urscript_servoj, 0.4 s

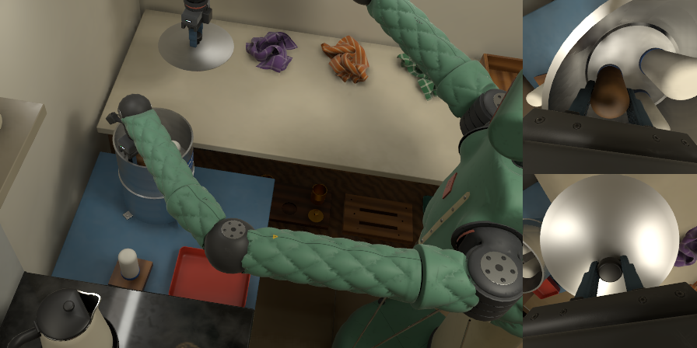R joints 102 45 -95 74 -83 94 -148, 940 -390 409, 0 0 -100, -4 -100 0, 35. L joints 91 12 -98 60 -86 83 -158, 983 -29 236, 0 0 -100, -43 -90 0, 49. Torso joints 673. Camera 478 941 1608, 10 -60 -80, -96 -26 8
servoj([1.7740, 0.7824, -1.6642, 1.2965, -1.4550, 1.6467, -2.5889]) # right
rq_move(175) # right
servoj([1.5879, 0.2050, -1.7071, 1.0420, -1.4945, 1.4559, -2.7583]) # left
rq_move(141) # left
set_torso([0.673])

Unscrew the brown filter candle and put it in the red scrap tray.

rq_move(197) # right
servoj([1.5894, 0.2034, -1.7103, 1.0388, -1.4908, 1.4554, -2.4627]) # left
rq_move(164) # left
